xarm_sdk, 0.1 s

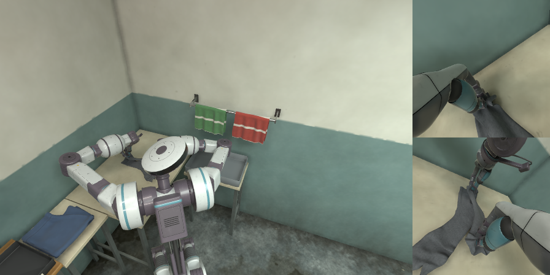R 662 19 862, 0 1 -100, 90 44 0, 0, tips 21 46 154, 31 63 155, 6 60 153. L 813 225 859, 0 0 -100, -64 -77 0, 0, tips 21 -47 154, 31 -64 155, 7 -61 154. Base. Camera -735 39 2093, 77 -24 -59, -30 -95 1
right.set_servo_cartesian([662.1, 19.1, 861.9, 179.9, -0.5, 115.9])
right.set_gripper_position(0)
right.move_thumb(21.3, 46.2, 154.1)
right.move_index(31.0, 62.8, 155.0)
right.move_middle(6.0, 60.1, 152.5)
left.set_servo_cartesian([813.4, 225.3, 858.9, 179.9, 0.0, -39.7])
left.set_gripper_position(0)
left.move_thumb(21.2, -46.8, 154.2)
left.move_index(30.7, -63.8, 155.3)
left.move_middle(6.9, -61.2, 153.7)
base.move(0.0, 0.0, 0.0)

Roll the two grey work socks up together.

right.set_servo_cartesian([645.9, 24.6, 874.2, 180.2, -0.1, 114.2])
right.move_thumb(26.4, 85.1, 136.3)
right.move_index(27.6, 36.8, 142.9)
right.move_middle(7.1, 53.4, 148.4)
left.set_servo_cartesian([820.7, 217.2, 872.2, 180.0, 0.0, -39.7])
left.move_thumb(26.5, -86.2, 135.6)
left.move_index(27.9, -36.4, 142.0)
left.move_middle(6.5, -51.2, 147.5)
base.move(0.1, 0.0, 0.0)
